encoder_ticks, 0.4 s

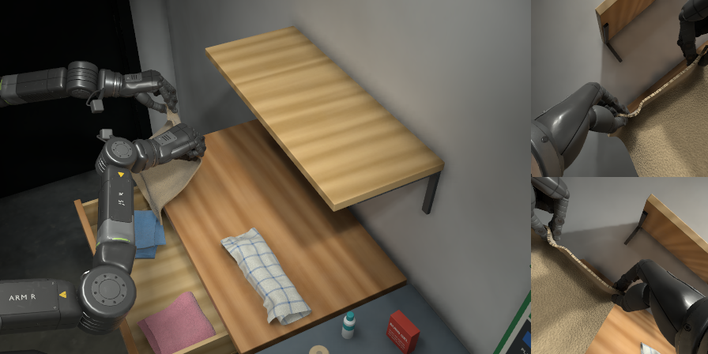R joints 76 9 -71 87 4 -65 65, 659 82 900, 55 14 -82, 80 20 57, 0, tips 15 36 125, 24 50 126, 7 51 126, -10 43 56, -22 42 51. L joints 60 54 -46 99 37 -38 33, 666 269 904, 55 -13 -83, -80 20 -56, 0, tips 16 -37 125, 24 -51 126, 2 -48 126, -10 -43 56, -22 -42 51. Torso joints 189. Base. Camera 348 -911 1771, 32 66 -68, 89 -45 -1
2914,2154,1244,3041,2095,1314,2785,0,15,36,125,24,50,126,7,51,126,-10,43,56,-22,42,51,2734,2663,1521,3176,2473,1618,2426,0,16,-37,125,24,-51,126,2,-48,126,-10,-43,56,-22,-42,51,189,0,0,2048

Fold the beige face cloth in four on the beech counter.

2904,2137,1243,2964,2082,1377,2784,0,17,57,117,21,40,121,6,41,120,-11,42,56,-21,42,51,2741,2620,1504,3096,2475,1659,2391,0,17,-58,118,22,-41,122,5,-39,120,-10,-42,56,-21,-41,51,189,0,0,2048
